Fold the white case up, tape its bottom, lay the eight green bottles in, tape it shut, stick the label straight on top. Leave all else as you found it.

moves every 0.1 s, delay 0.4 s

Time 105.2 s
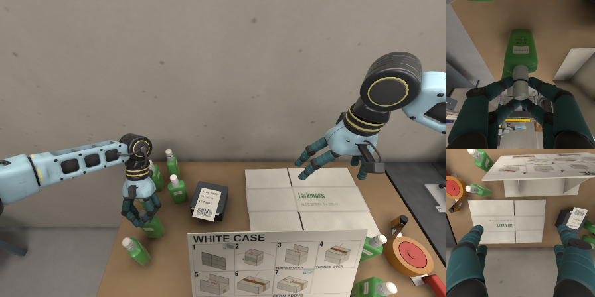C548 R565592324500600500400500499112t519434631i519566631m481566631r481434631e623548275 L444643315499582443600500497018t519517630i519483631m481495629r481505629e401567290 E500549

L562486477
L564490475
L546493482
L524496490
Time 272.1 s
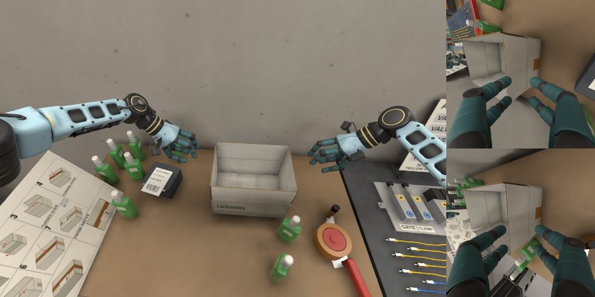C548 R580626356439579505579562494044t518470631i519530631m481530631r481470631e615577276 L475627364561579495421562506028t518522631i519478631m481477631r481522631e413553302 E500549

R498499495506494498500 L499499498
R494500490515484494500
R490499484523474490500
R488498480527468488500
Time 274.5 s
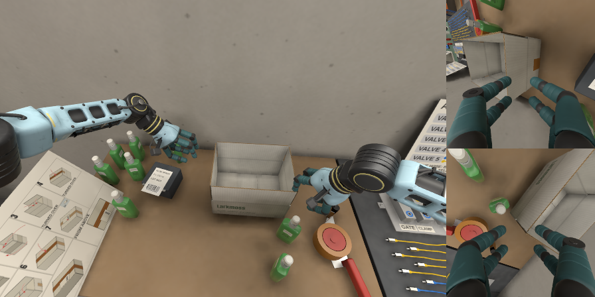C548 R561624323487595529432470567044t518470631i519530631m481530631r481470631e627567258 L475626364561579495421562506028t518522631i519478631m481477631r481522631e413553302 E500549

R495526493503468481500
R497516496502481488500
hold
R500500498
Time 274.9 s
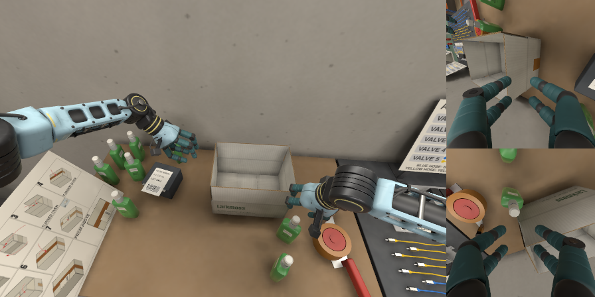C548 R559633320499595533404490525044t518470631i519530631m481530631r481470631e625572261 L475627364561579495421562506028t518522631i519478631m481477631r481522631e413553302 E500549

hold
hold
hold
R500500499
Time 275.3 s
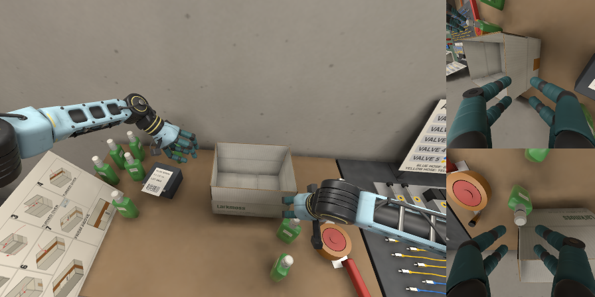C548 R559637319503594534400500508044t518470631i519530631m481530631r481470631e623575262 L475627364561579495421562506028t518522631i519478631m481477631r481522631e413553302 E500549

hold
R501500500
hold
R500500499
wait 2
R499518500
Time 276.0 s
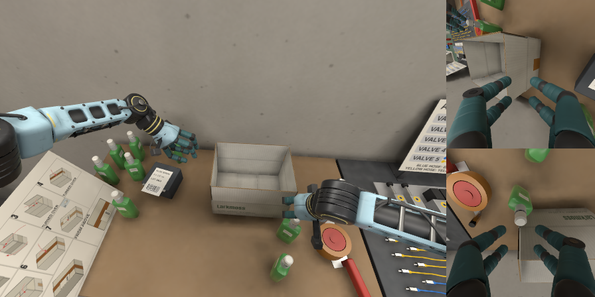C548 R559637319503594534400500509044t518470631i519530631m481530631r481470631e623575262 L475627364561579495421562506028t518522631i519478631m481477631r481522631e413553302 E500549

R500535500
R500538500
R500525500
R500511499
hold
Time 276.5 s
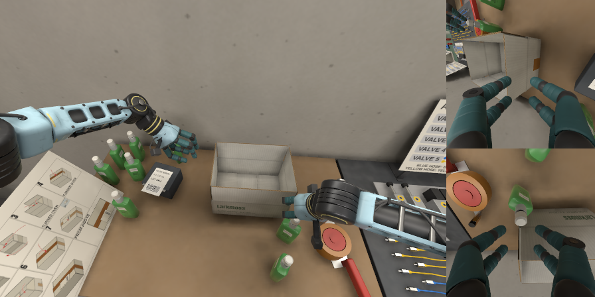C548 R559640319503594534400500509044t518470631i519530631m481530631r481470631e622577262 L475627364561579495421562506028t518522631i519478631m481477631r481522631e413553302 E500549

R500501498
hold
hold
R499499500t500505500i500495500m500495500r500505500
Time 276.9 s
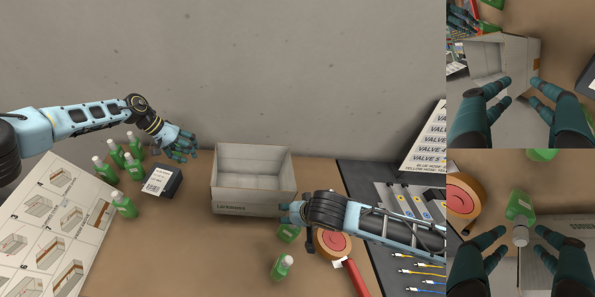C548 R559649319503594534400500509044t518470631i519530631m481530631r481470631e621579262 L475627364561579495421562506028t518522631i519478631m481477631r481522631e413553302 E500549

R499499501
Rt500505500i500495500m500495500r500506500
Rt500505500i500495500m500495500r500506500
Rt500505500i500495500m500495500r500506500
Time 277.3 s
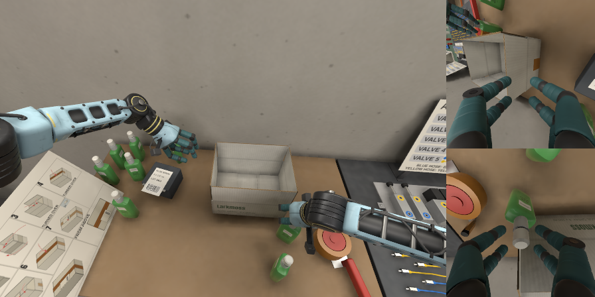C548 R559649319503594534400500509043t518471631i519530631m481529631r481471631e621579262 L475627364561579495421562506028t518522631i519478631m481477631r481522631e413553302 E500549

Rt500505500i500495500m500495500r500506500
Rt500505500i500495500m500495500r500506500
Rt500505500i500495500m500495500r500506500
Rt500503500i500495500m500495500r500506500
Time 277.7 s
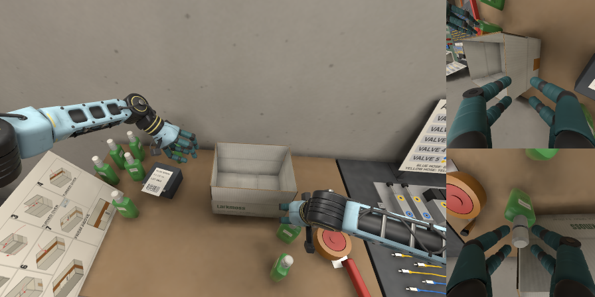C548 R559649320503594534400500509030t518478631i519523631m481523631r481478631e621579262 L475627364561579495421562506028t518522631i519478631m481477631r481522631e413553302 E500549

Rt500499500i500501500m500495500r500506500
Ri500501500m500495500r500506500
Rm500495500r500506500
Rm500495500r500506500
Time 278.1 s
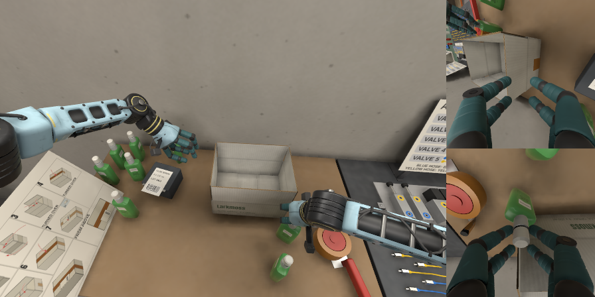C548 R559649320503594534400500509022t518482631i519519631m481517631r481485631e621579262 L475627364561579495421562506028t518522631i519478631m481477631r481522631e413553302 E500549

Rm500495500r500506500
Rm500495500
Rm500495500
Rt500502499i500498499m500498499r500502499
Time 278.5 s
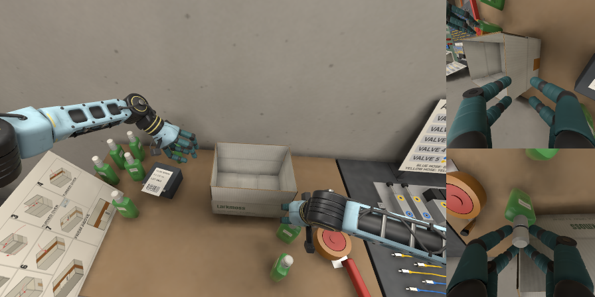C548 R559649320503594534400500509024t518480631i519520631m481512631r481492631e621579262 L475627364561579495421562506028t518522631i519478631m481477631r481522631e413553302 E500549

Rt500505498i500492498m500494497r500508496
Rt500508497i500488496m500490494r500512493
Rt500508498i500488496m500489495r500512494
hold
Rt500509497i500486495m500486493r500514493 L499497497501501500500
Rt500516494i500476489m500477487r500523486 L493488491506508500500
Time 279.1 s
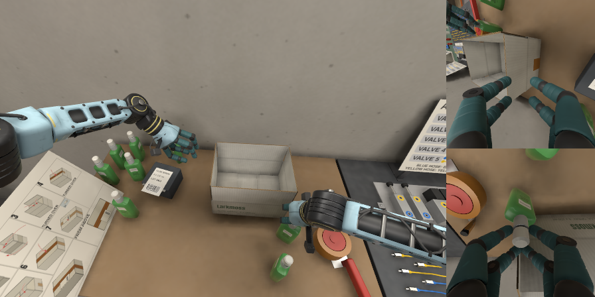C548 R559649320503594534400500509021t518482631i519519631m481508631r481495631e621579262 L475627364561579495421562506028t518522631i519478631m481477631r481522631e413553302 E500549

R500497499t500521490i500468483m500470480r500530479 L487478484511515501500
R500492498 L482470478515521501500
R499486498r500530479 L480466475516524501500
R499475498 L479465474516525500500
R496465499499499501500 L480464474515525500500
R479459502496493504500 L479464474515525500500
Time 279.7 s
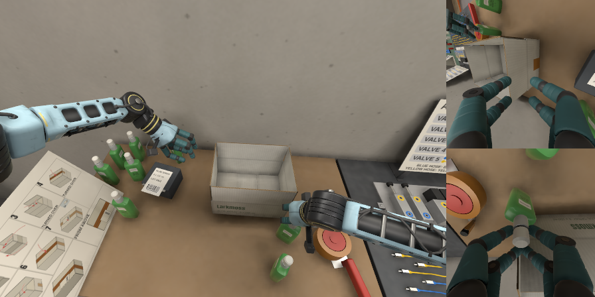C548 R559649320503594534400500509018t518484630i519518631m481507630r481497630e621579262 L473622361560580495422560519028t518522631i519478631m481477631r481522631e407549298 E500549

R458458504493487509500 L479464474515525501500
R441458505491483512500 L479464474515525501500
R436457506489482512500 L479464475514525500500
R434457506489482512500 L478464474514526500500
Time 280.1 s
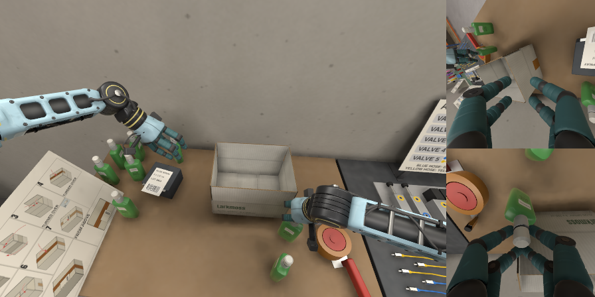C548 R558640320502594534400499508018t518484630i519518631m481507630r481497630e622576263 L466610353558581494432553551028t518522631i519478631m481477631r481522631e398543291 E500549

R435457506488482511500 L478463474514526500500
R435457505488482511500 L479463473514526500500
R435457505488483510500 L480463473513526500500
R435457505488483509500 L480464474513526500500
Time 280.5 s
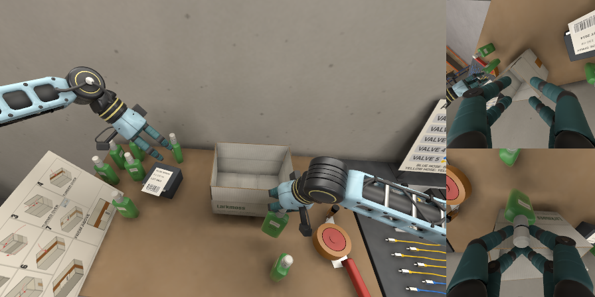C548 R542627321487596524401488492018t518484630i519518631m481507630r481497630e616579272 L460600346556583493448542574028t518522631i519478631m481477631r481522631e392541284 E500549

R436458505487483508500 L480464474513526500500
R436458505487483508500i500467482 L480464475513526499500
R436458505486483508500 L481465475513526499500
R436458506486482507500 L481466475512526499500
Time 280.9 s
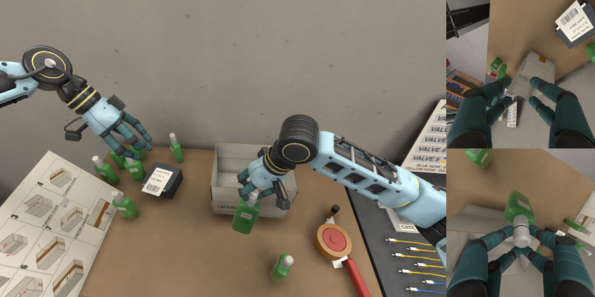C548 R516611323470595503408472473018t518484630i519518631m481507630r481497630e596581292 L452586336553584491477525594028t518522631i519478631m481477631r481522631e385539273 E500549

R440460505486483506500 L483468476512525500500
R458472502490488505500 L488478483508518500500
R479486500 L495488491504510500500
L501496496
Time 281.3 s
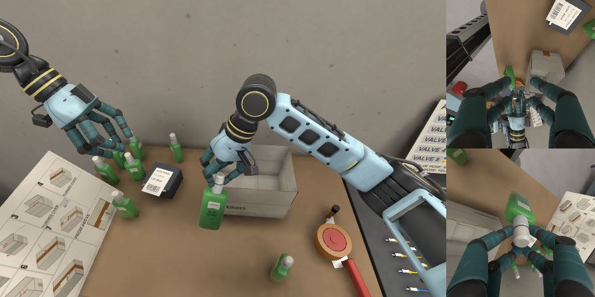C548 R494597325464591481418460460018t518484630i519518631m481507630r481497630e573575304 L445574328550586489506509599028t518522631i519478631m481477631r481522631e382539266 E500549

R504499500
hold
hold
hold
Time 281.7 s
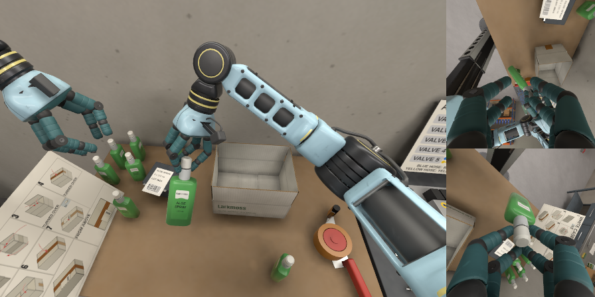C548 R480588326464587465425451455018t518484630i519518631m481507630r481497630e561569307 L441567323549587488525499597028t518522631i519478631m481477631r481522631e382539264 E500549

L500500498
hold
L503500499
hold
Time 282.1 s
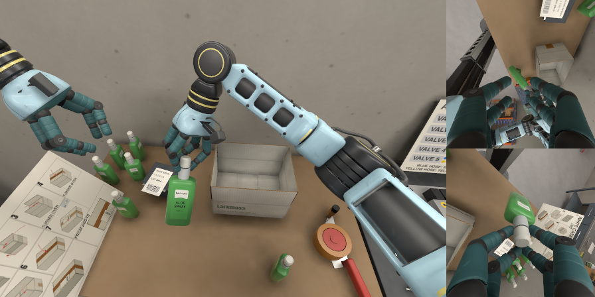C548 R480588326463587466426451455018t518484630i519518631m481507630r481497630e560570307 L441567323548587487526500597028t518522631i519478631m481477631r481522631e381539263 E500549

hold
hold
hold
B503498499
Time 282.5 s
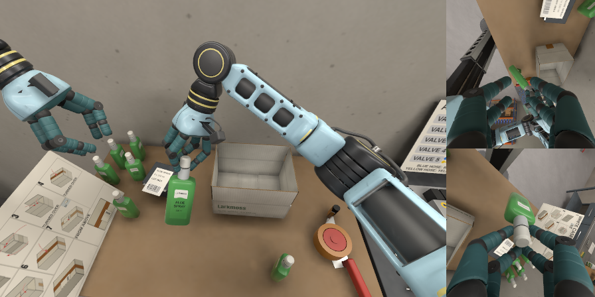C548 R480588326463587466426451455018t518484630i519518631m481507630r481497630e561570307 L441567323548587487526500597028t518522631i519478631m481477631r481522631e382539264 E500549

B510494497
R502499500499500500500t500519492 B520487494
B531480491
B540474489
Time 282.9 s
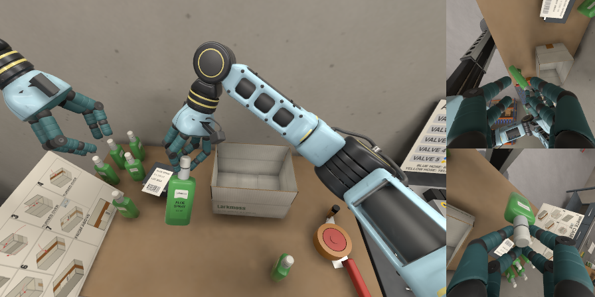C548 R480588326463587466426451455018t518484630i519518631m481507630r481497630e561570307 L441567323548587487526500597028t518522631i519478631m481477631r481522631e382539264 E500549

B546470487
B549468486
B550467486
B547469487
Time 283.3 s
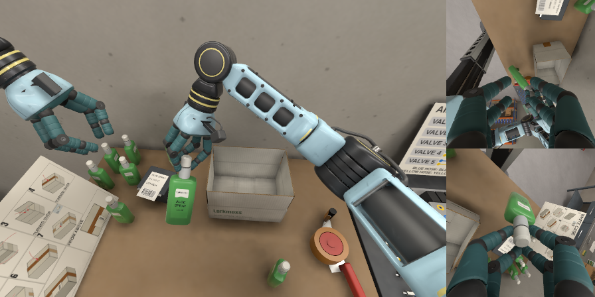C548 R481588327464587466425451455018t518484630i519518631m481507630r481497630e564570311 L442567324549587488526500597028t518522631i519478631m481477631r481522631e385539269 E500549

R500498494 B541473488
B532479490
B523485493
B512492496
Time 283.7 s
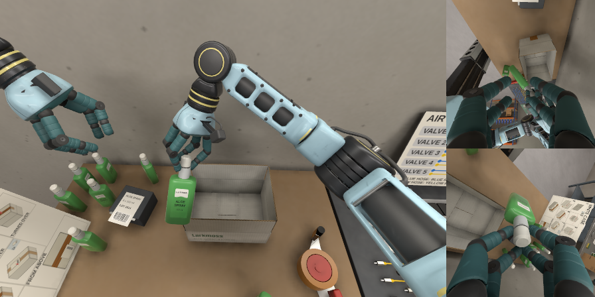C548 R480588326463586465425451455018t518484630i519518631m481507630r481497630e562569308 L441567323548587487526500597028t518522631i519478631m481477631r481522631e383539265 E500549

hold
hold
hold
hold
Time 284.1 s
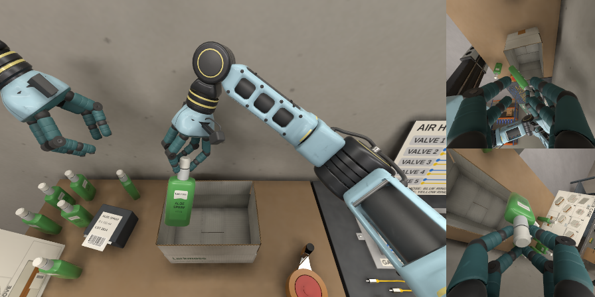C548 R480588325463586465426450455018t518484630i519518631m481507630r481497630e559570305 L441567322548587487526500597028t518522631i519478631m481477631r481522631e380539262 E500549

hold
hold
hold
hold
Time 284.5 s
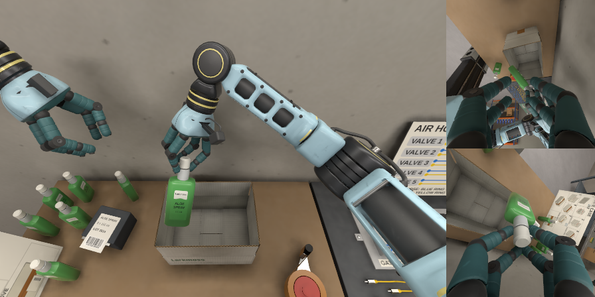C548 R480588326464587466425451455018t518484630i519518631m481507630r481497630e561570308 L441567323549587488526500597028t518522631i519478631m481477631r481522631e382539264 E500549

Ri499467481
hold
R501499499
hold
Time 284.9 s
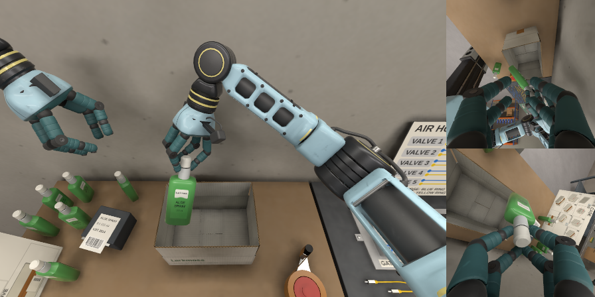C548 R480588326463586465425451455018t518484630i519518631m481507630r481497630e560570306 L441567323548587487526500597028t518522631i519478631m481477631r481522631e381539263 E500549

R503504499
R504519498500501500500
R505537497500502500500
R504551497
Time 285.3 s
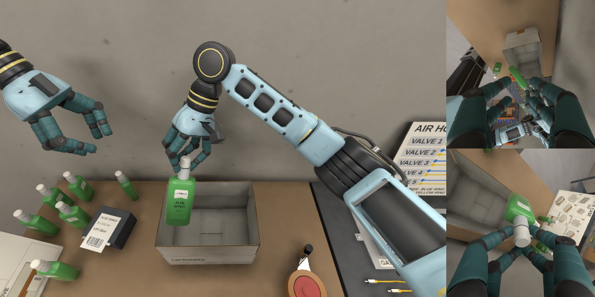C548 R480588326464587466425451455018t518484630i519518631m481507630r481497630e560570307 L441567323548587487526500597028t518522631i519478631m481477631r481522631e382539264 E500549

R503558497
R502561498
R501562498
R499562496
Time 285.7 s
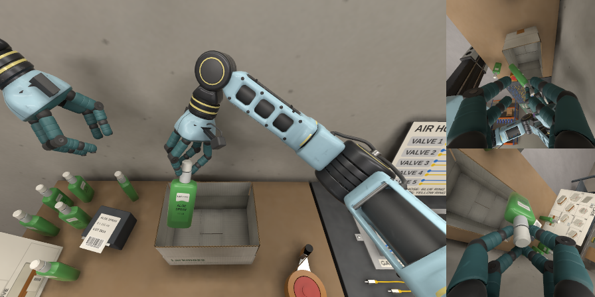C548 R481596326463587466425451456018t518484630i519518631m481507630r481497630e563575305 L441567323548587487526500597028t518522631i519478631m481477631r481522631e381539264 E500549

R497562493t501518492i499467481
R495561491i499467481
R493560490i499467481
R491555489i499467481
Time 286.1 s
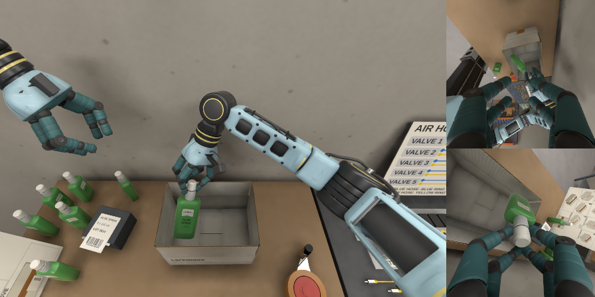C548 R481617326463586466425451456018t518484630i519518631m481507630r481497630e563584301 L441567323548587487526500597028t518522631i519478631m481477631r481522631e381539264 E500549

R491547488i499467481
R492536489
R494527495501502502500
R494520506504507505500
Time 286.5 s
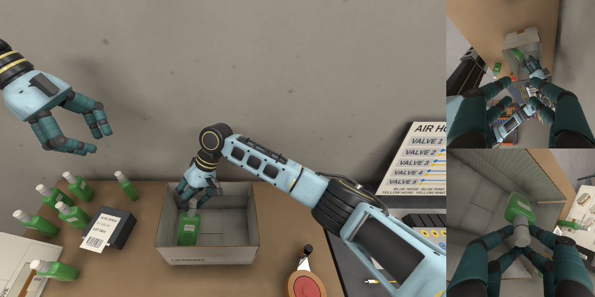C548 R479639323463586466425451456018t519484630i519518631m481507630r481497630e560591296 L441567323548587487526500597028t518522631i519478631m481477631r481522631e381539264 E500549

R495516516508513509500e508508494
R495515521512519511500e518512490
R496516519514523512500
R496518515516525511500
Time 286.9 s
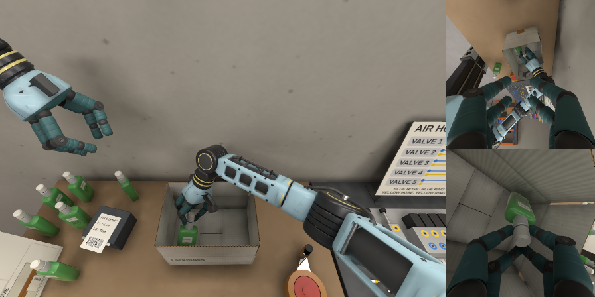C548 R476652321462586466425450457018t519484630i519518631m481507630r481497630e558594293 L441567323548587487526500597028t518522631i519478631m481477631r481522631e382539264 E500549

R496519512517526510500
R496521509517526507500
R496523506515525505500
R496526505509521502500
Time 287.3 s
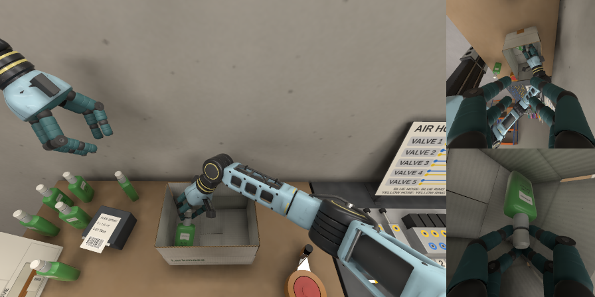C548 R473657327449584484423447465018t519484630i519517630m481507630r481497630e562598290 L441567323548587487526500597028t518522631i519478631m481477631r481522631e381539264 E500549

R496528504502518499500
R497530503498515497500
R498528501497513496500
R499518500498509497500t499512495i500484492m500469480
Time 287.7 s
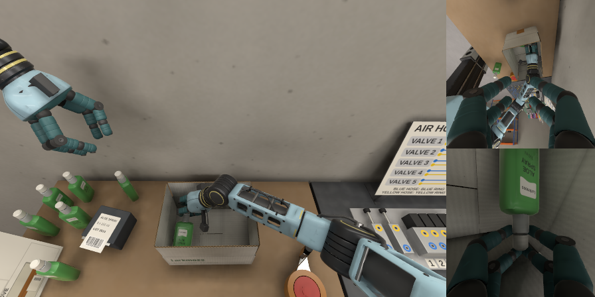C548 R471664332442580516419445479017t519484630i519516630m481507630r481497630e567604283 L441567323548587487526500597028t518522631i519478631m481477631r481522631e381539264 E500549

Rr500531478
hold
Rt500513494i500484491m500468479r500532478
Ri500484490
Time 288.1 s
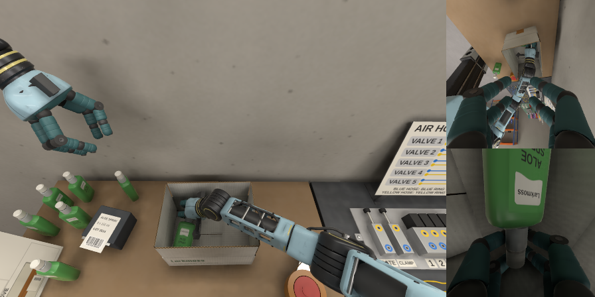C548 R470675334448581527415447494000t519492627i519502624m481507630r481497630e560607278 L441567323548587487526500597028t518522631i519478631m481477631r481522631e382539264 E500549

Rt500513493i500483490
Rr500533476
R502499499m500467478
Rt500514493
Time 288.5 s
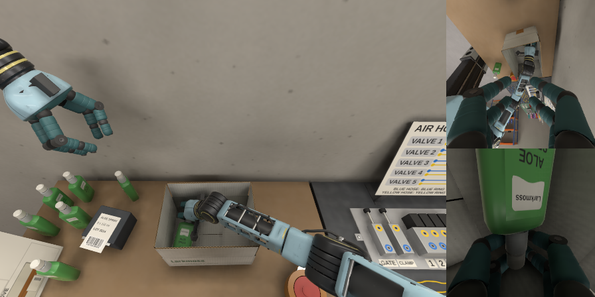C548 R470677334450582528414448498000t519492628i519503626m481507631r481497631e558608278 L441567323548587487526500597028t518522631i519478631m481477631r481522631e381539264 E500549

hold
Ri500483489
hold
hold
R498499499t500513493i500484490m500468479r500531478
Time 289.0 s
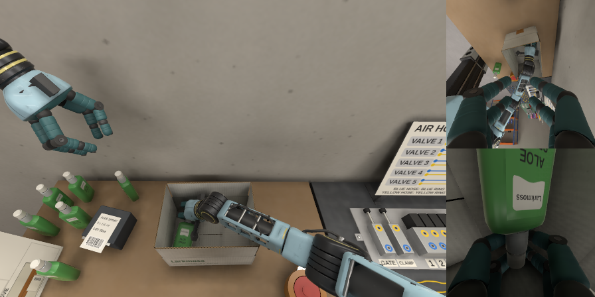C548 R470677334450582528414448498000t519493628i519503626m481507631r481497631e558608278 L441567323548587487526500597028t518522631i519478631m481477631r481522631e381539264 E500549

R496499499t500503498i500495497m500482489r500516489
R496499499t500488502i500514503m500506498r500491498
R497499499t500480503i500525505m500520500r500477500
Rm500521501r500474500
Rr500476500
Rm500509500r500483499
Rm500506500r500489499
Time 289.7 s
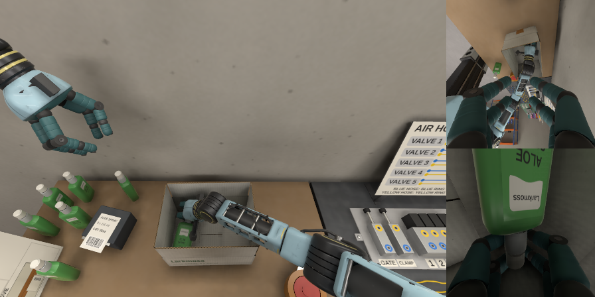C548 R469677334450582528414448498006t519486629i519508627m481509630r481493630e557607278 L441567323548587487526500597028t518522631i519478631m481477631r481522631e381539264 E500549

Rt500499500m500503500r500501500
Rm500501500r500506501
Rt500502500i500496500m500496500r500504501
Rt500505499i500491498m500490498r500507499 L499501499499498501500t500506500i500494500m500494500r500507500
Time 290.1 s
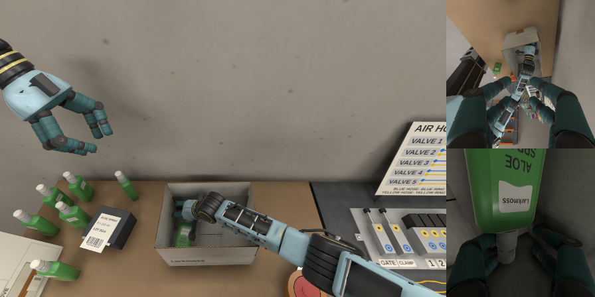C548 R469677334450582528414448498038t519473631i519527631m481528631r481466630e557607278 L441567323548587487526500597028t518522631i519478631m481477631r481522631e382539264 E500549

Rt500506499i500490498m500488498r500508499 L489510504495487506500t500508500i500492500m500492500r500508500
Rt500497500i500504500m500502500r500503500 L477521509490473512500
R503497498t500495501 L468529513487464515500
R503496497i500508502r500498501 L475523510491472512500m500499500
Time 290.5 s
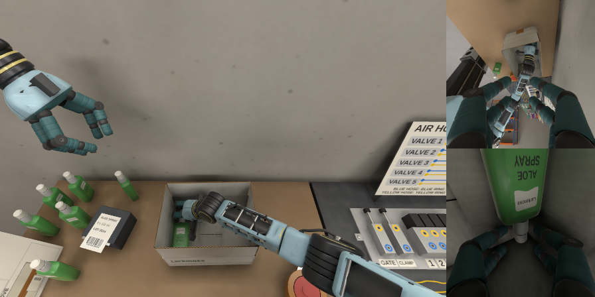C548 R469677334450582528414448498036t519474631i519526631m481528631r481469631e557607278 L441567323548587487526500597029t518522631i519478631m481477631r481522631e382539264 E500549

hold
hold
R502499499 L501499499500499501500
hold
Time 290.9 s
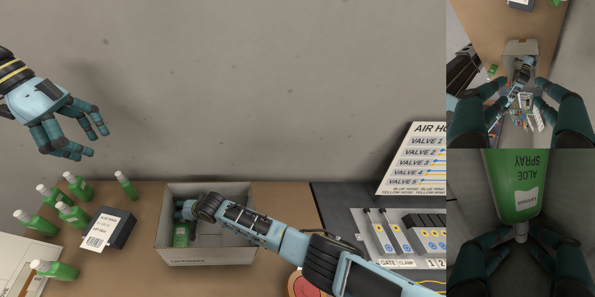C548 R469676334450582528414448498037t519473631i519526630m481526630r481473631e557608278 L433574327541591490495513599044t518530631i519470631m481470631r481529631e381541263 E500549

hold
R504492497 L494505501498493503500
R506486495 L488511504497486505500
R507487495501500500500 L483516506495481507500
